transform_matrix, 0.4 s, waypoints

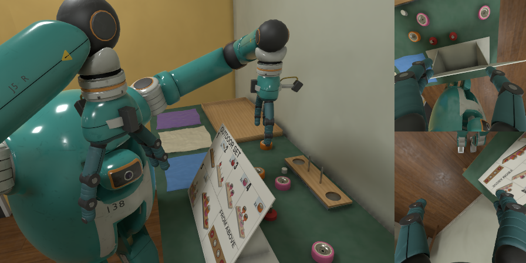R 347 -133 412, 0 1 -100, 0 100 1, 126, tips 0 -75 146, 12 74 147, -12 74 147. L 403 279 337, -4 -5 -100, 51 -86 2, 101, tips 0 59 147, 12 -59 148, -12 -60 148. Base. Camera 663 -354 667, -55 72 -43, 82 57 -9
right matrix: -1.000 0.001 0.005 0.347 0.001 1.000 0.006 -0.133 -0.005 0.006 -1.000 0.412; gripper: 0.126; thumb: 0.000 -0.075 0.146; index: 0.012 0.074 0.147; middle: -0.012 0.074 0.147
left matrix: 0.860 0.509 -0.040 0.403 0.508 -0.860 -0.046 0.279 -0.057 0.019 -0.998 0.337; gripper: 0.101; thumb: 0.000 0.059 0.147; index: 0.012 -0.059 0.148; middle: -0.012 -0.060 0.148
base: 0.000 0.000 0.000

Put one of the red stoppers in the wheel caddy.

right matrix: -1.000 0.001 0.017 0.347 0.001 1.000 0.007 -0.133 -0.017 0.007 -1.000 0.412
left matrix: 0.710 0.702 -0.045 0.414 0.700 -0.712 -0.062 0.308 -0.076 0.013 -0.997 0.329; gripper: 0.090; thumb: 0.000 0.056 0.145; index: 0.012 -0.055 0.146; middle: -0.012 -0.054 0.146
